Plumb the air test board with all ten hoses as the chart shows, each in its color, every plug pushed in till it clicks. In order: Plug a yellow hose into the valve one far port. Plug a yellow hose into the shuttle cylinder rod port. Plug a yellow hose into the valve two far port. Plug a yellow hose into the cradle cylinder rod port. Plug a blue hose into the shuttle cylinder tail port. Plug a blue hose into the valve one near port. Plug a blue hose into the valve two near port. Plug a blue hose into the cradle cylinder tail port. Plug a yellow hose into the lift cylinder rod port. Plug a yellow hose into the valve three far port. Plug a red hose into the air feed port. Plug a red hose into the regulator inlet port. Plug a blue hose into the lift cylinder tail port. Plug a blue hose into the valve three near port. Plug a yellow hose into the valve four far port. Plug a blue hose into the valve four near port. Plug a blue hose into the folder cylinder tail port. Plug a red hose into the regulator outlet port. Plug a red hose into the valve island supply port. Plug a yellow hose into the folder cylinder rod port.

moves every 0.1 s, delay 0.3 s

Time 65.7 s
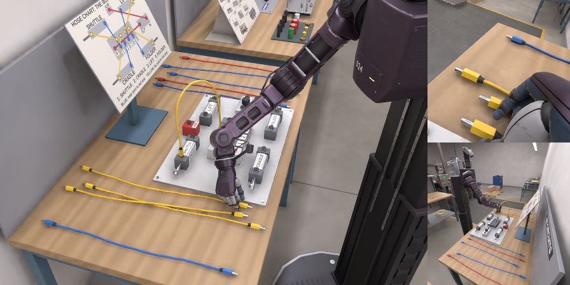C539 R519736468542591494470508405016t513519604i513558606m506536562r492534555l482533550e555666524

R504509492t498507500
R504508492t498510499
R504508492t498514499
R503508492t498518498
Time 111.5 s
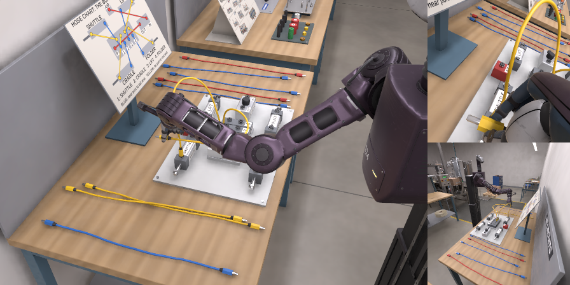C539 R464691491466594502534510593002t512530605i514551606m505538553r491536547l482535543e530658435

R508485503508489503500e514516497
R507489503513484504500e523527505
R506490503517479505500t503518493i502483494e533536516
R506489503520476505500e539538527
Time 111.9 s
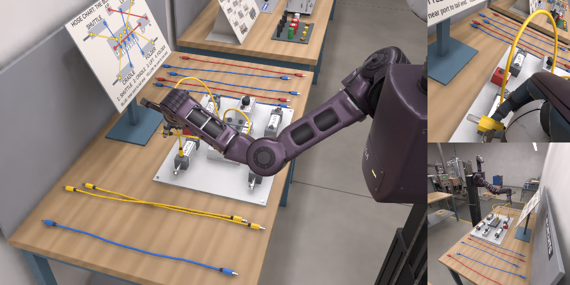C539 R466686493464593504527506596002t512530605i514551606m505538553r491536547l482535543e533661434

R506487502522475503500t503521491i503480492e540533531
R506487501522474502500t504524489i505477490e537525528
R505486501522474501500t504526487i504474487e534519527
R504485502522475500500t505528486i503471485e533514537
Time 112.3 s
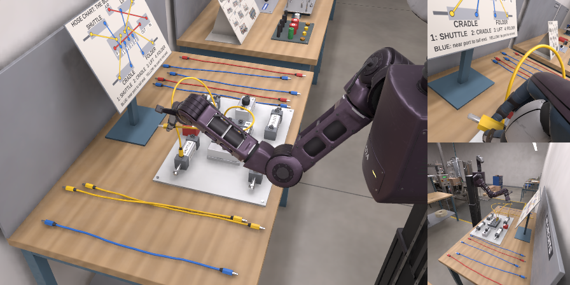C539 R468682495456588516496480598002t513530605i514551606m505538553r491536547l482535543e547675443

R503485503522476498500t505531483i506469483e532508553
R503486502522475496500i506469483e529501555
R503487501521475494500e525495550
R503486499520475493500
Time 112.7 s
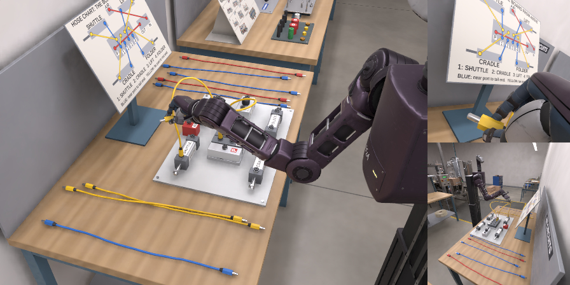C539 R469676496449582526464452580001t513531604i513551606m505538553r491536547l482535543e561681457

R503485498520475491500
R503485497519475489500
R505486495517474488500
R507487493516474487500
